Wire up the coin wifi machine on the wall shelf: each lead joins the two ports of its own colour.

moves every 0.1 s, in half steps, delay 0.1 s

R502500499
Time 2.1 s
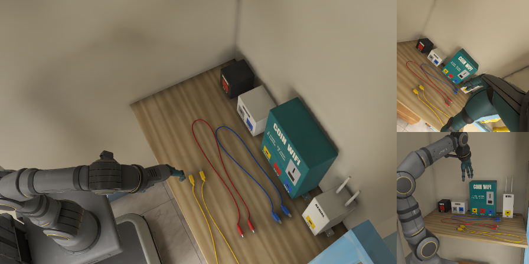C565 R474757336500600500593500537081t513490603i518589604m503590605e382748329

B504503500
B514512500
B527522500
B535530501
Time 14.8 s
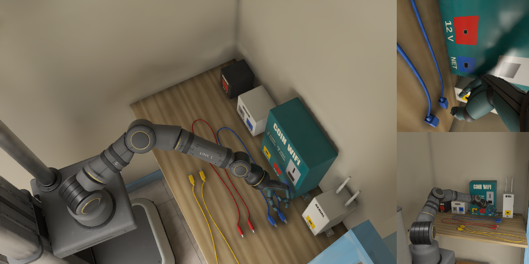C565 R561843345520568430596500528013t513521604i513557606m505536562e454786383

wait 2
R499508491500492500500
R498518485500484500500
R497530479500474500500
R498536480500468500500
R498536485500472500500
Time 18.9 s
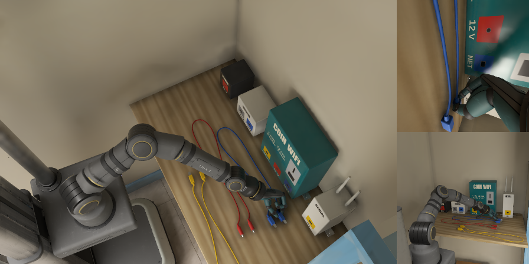C565 R561851342531568433591501542002t512527604i516547606m505536555e456782376

R481464515464474514500t503514496m500501499
R480470518453466518500
R481474523447460521500
R479480524444458523500
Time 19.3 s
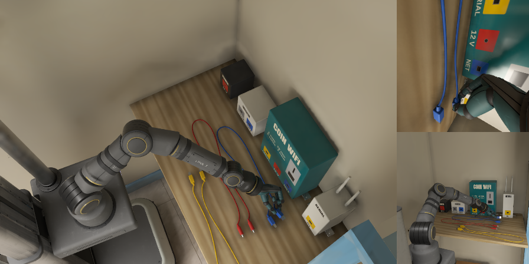C565 R558846344535558427585514552002t513527604i517547606m505537553e452778378

R480482525441458522500
R480486525441458522500
R480488525441456522500t504514496m500500499
R482490524443456521500
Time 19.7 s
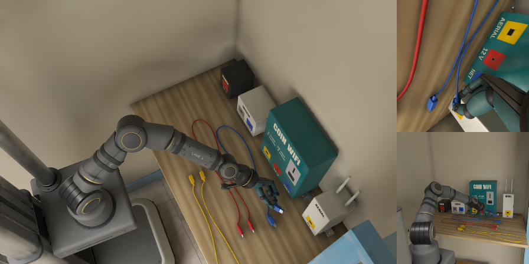C565 R555842348549537421566545561002t513527604i517547606m505537553e447775381

R482492524443456521500
R483492526443456521500
R482494524443456521500
R483494526443456521500
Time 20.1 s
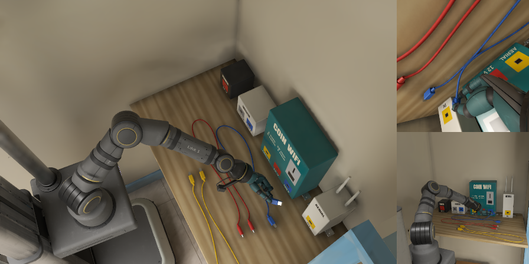C565 R553840352565519426544570556002t514527605i517547606m505537552e444773383

R484496525443456521500
R485498527442454519500
R487502526442454519500t504514495
R489504529442454519500
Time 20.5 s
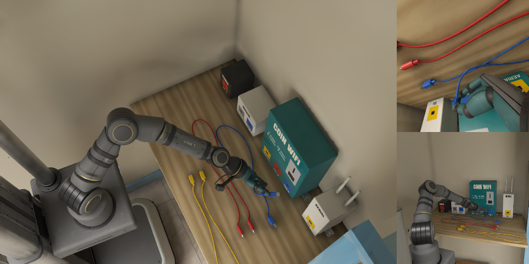C565 R551839356578507438525587542002t514527605i517547606m505537552e442773385

R492508530445456520500
R498512529450460517500
R501514525458464515500
R505514518468472512500
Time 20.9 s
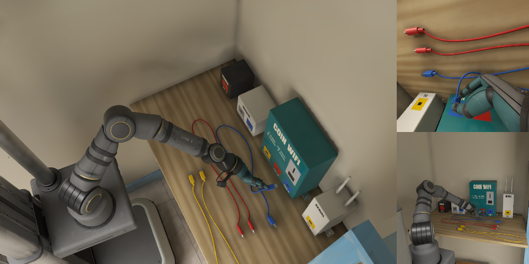C565 R550840362592499461507599514003t516527604i517547606m505537552e440773387

R507512512475480509500
R508512507485488506500
R507510505
R506506503
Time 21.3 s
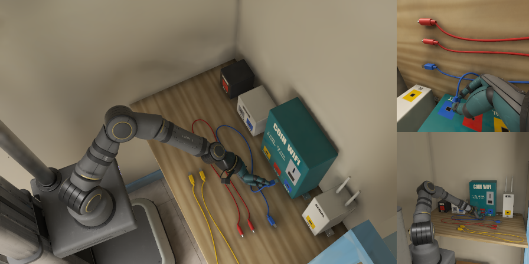C565 R551842365596499471501600501003t516527604i517547606m505537552e441774387

R503504501
hold
hold
hold
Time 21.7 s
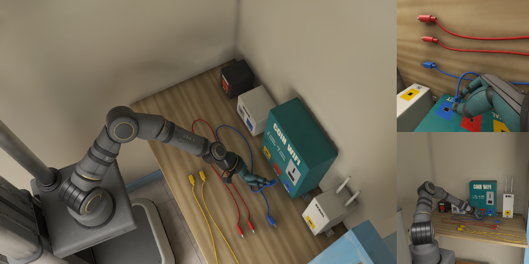C565 R551843365596500472500600500003t516527604i517547606m505537552e441775387

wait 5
R501498497
hold
hold
hold
R507500492t503516494i500482492
R515500482503502501500t503519493i501480491
R522500474505502501500
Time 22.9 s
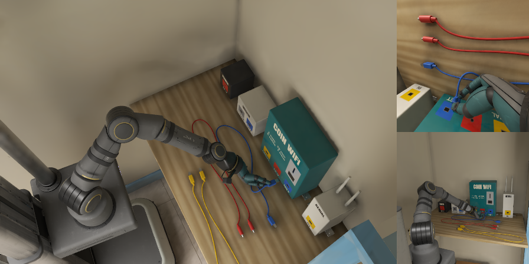C565 R551843365596500472500600500002t516527604i516547606m505537552e441775387

R525500472507502500500
R523500475505502501500t501519493i504482492
R521500481505502501500
R519500489t499519493i504481492
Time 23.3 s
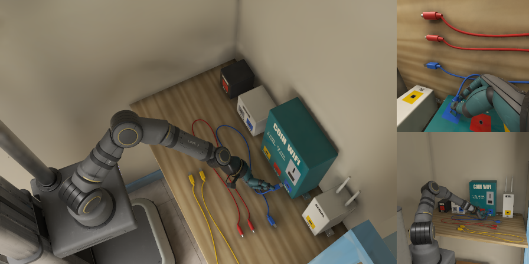C565 R555843361596501471500600504002t518528604i513547606m505537552e446774381

R519500496
R517500502
R515500503t498518493i504480491
R510502501
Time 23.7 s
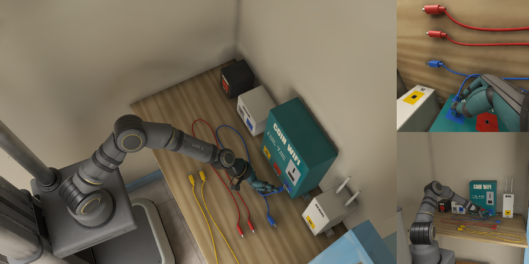C565 R558843360595502470499600505002t518528604i513547606m505537552e449774378

R506504499
hold
R503504498t497518493
R503504498
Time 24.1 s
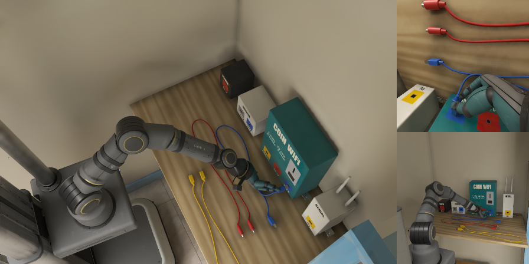C565 R559844360595502470499600505002t517528604i513547606m505537552e449775378

R503504498
R503506498
hold
R504504500t496518493
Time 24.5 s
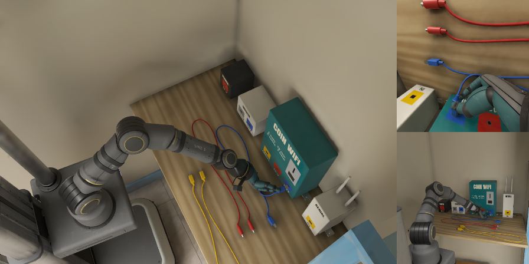C565 R559844360595502470499600505002t517528604i513547606m505537552e450775378

R505500501
R505496504
Rt495517493i504479490
R505496504
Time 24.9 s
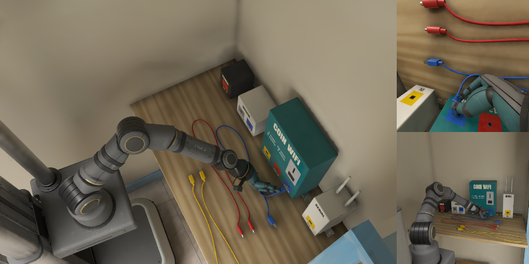C565 R559844360595502470499600505001t517528604i513547606m505537552e450776378

hold
R506498503
Rt494518493
hold
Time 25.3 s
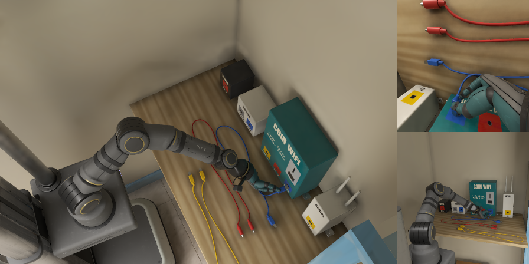C565 R559844360595502470499600505002t517528604i514547606m505537552e450775378

hold
R507498505t496523490i505474486
R510496506t496525489i505473485
R511496507i505472485
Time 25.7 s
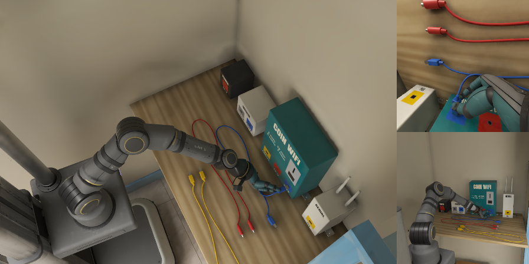C565 R559844360595502470499600505002t516528604i514547606m505537552e450775378

R514496508
hold
hold
hold
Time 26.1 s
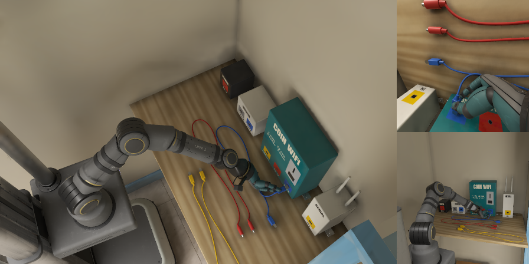C565 R560844359595502469499600505001t516529604i514547606m505537552e450775377

R507500508t495524489i505472484
R502502503
R496502500
R489502497
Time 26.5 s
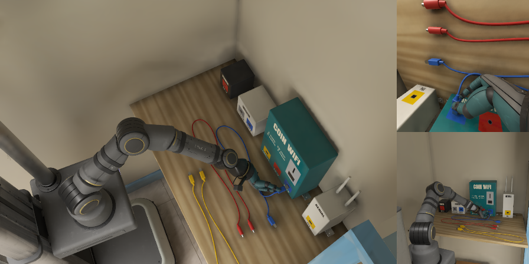C565 R559844360595502469499600505001t515528604i514547606m505537552e450775378

R487502494
R487500494
hold
R495498496t513524491i505475487
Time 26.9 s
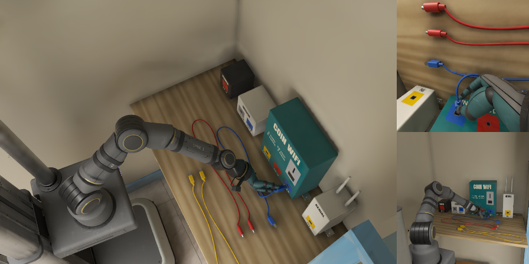C565 R558844359595502470499600505000t502530602i514544605m505537552e448775379

Rt517521493i503482490
Rt514508498i500498500
Rt507500501i499505504
Rt503493505i498511508
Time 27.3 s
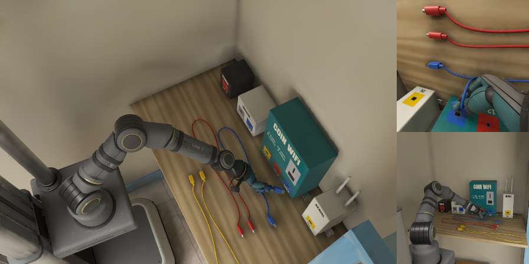C565 R557844359595502470499600505000t511550595i518521593m505538552e448774379

Rt502494504i498508505
Rt502479508i497519510m500498509
Rt503485507i498515508
Rt503488505
